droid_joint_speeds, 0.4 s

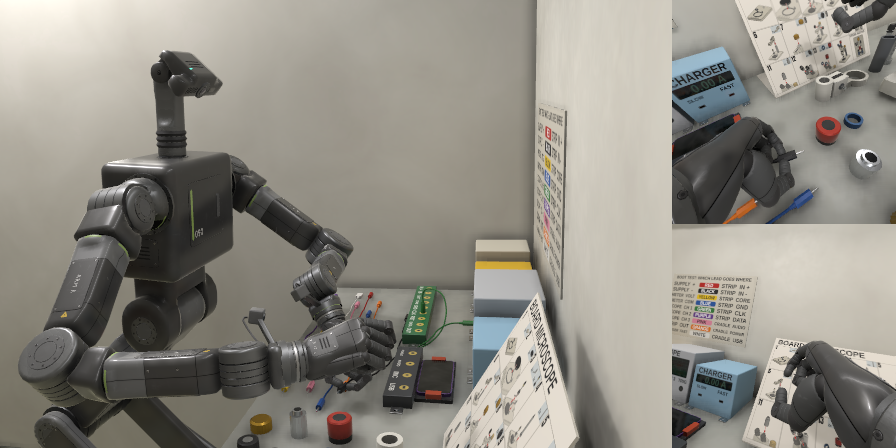R joints 13 54 -7 92 -47 26 129, 554 -336 938, 54 64 -54, 71 0 71, 9, tips 18 30 107, 18 64 108, 6 43 74, -10 41 66, -21 39 59. L joints 57 4 -82 90 23 -63 90, 440 -184 785, -9 -43 -90, -99 13 3, 0, tips 18 -36 105, 19 -57 107, 7 -44 63, -10 -42 57, -21 -41 52. Torso joints 264. Base. Camera 755 -1207 1339, -29 94 -21, 96 28 -5

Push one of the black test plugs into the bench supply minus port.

[0.00, 0.00, 0.00, 0.00, 0.00, 0.00, 0.00, 0.91, 0.000, 0.000, 0.000, 0.000, 0.000, 0.000, 0.000, 0.000, 0.000, 0.000, 0.000, 0.000, 0.000, 0.000, 0.000, 0.01, 0.11, 0.01, 0.76, -0.09, -0.68, 0.36, 1.00, 0.001, -0.010, -0.005, 0.001, 0.008, -0.005, 0.000, -0.002, -0.003, 0.000, -0.003, -0.002, -0.001, -0.002, -0.002, 0.000, 0.000, 0.000, 0.000]
